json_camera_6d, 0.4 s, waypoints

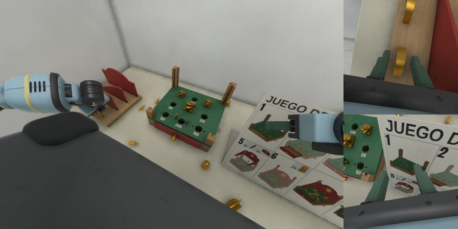R 294 30 304, 3 5 100, 100 4 -3, 49. L -381 -21 583, -48 26 84, 55 -66 52, 41. Base. Camera 503, 0 -62 -78
{"right": {"position": [0.294, 0.030, 0.304], "rotation": [0.040, -0.998, 0.052, 0.999, 0.038, -0.034], "gripper": 0.049}, "left": {"position": [-0.381, -0.021, 0.583], "rotation": [-0.689, -0.705, -0.170, 0.546, -0.659, 0.517], "gripper": 0.041}, "base": [0.000, 0.000, 0.000]}

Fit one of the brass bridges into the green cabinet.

{"right": {"position": [0.294, 0.030, 0.304], "rotation": [0.040, -0.998, 0.052, 0.999, 0.038, -0.034], "gripper": 0.049}, "left": {"position": [-0.381, -0.021, 0.583], "rotation": [-0.689, -0.704, -0.170, 0.546, -0.659, 0.517], "gripper": 0.001}, "base": [0.000, 0.000, 0.000]}
